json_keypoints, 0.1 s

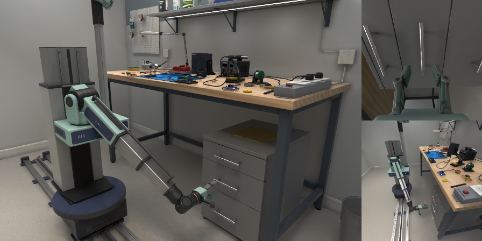R 631 440 58, -1 100 0, 0 0 -100, 51. Camera 1416 -524 796, -71 65 -27, 67 74 0
{"arm": {"points": [631.6, 320.1, 58.6, 630.7, 440.2, 94.1, 630.6, 440.1, 22.7]}}

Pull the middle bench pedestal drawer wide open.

{"arm": {"points": [636.9, 339.4, 57.7, 635.9, 459.5, 86.6, 635.8, 459.4, 28.2]}}
